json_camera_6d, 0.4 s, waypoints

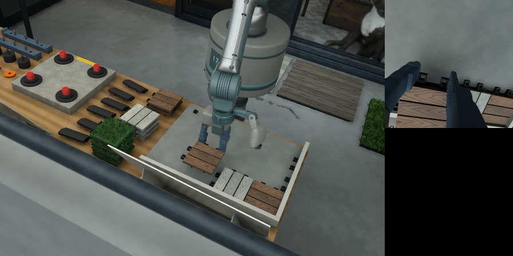R 90 67 1183, -1 74 67, 88 32 -34, 56. Base. Camera 919, 8 -72 -68
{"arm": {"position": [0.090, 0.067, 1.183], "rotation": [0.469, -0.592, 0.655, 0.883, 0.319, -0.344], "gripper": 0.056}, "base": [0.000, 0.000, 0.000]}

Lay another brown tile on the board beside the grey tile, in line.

{"arm": {"position": [0.092, 0.080, 1.185], "rotation": [0.470, -0.585, 0.661, 0.883, 0.315, -0.348], "gripper": 0.046}, "base": [0.000, 0.000, 0.000]}
